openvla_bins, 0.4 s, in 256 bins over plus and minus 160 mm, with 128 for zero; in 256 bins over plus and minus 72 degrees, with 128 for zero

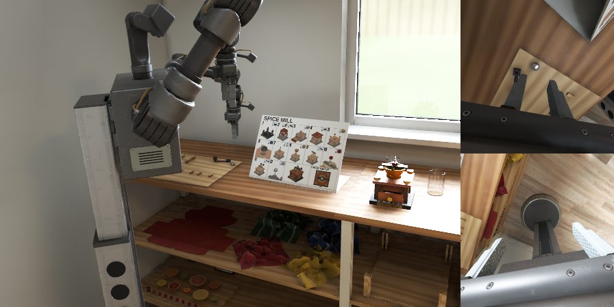R -5 -176 1395, 6 94 33, 20 31 -93, 110. L 25 -91 2066, 6 94 32, -18 33 -93, 35. Base. Camera 755, -6 -94 -33

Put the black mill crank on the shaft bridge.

128 128 128 128 128 128 255 103 158 181 128 128 128 80 128 128 128
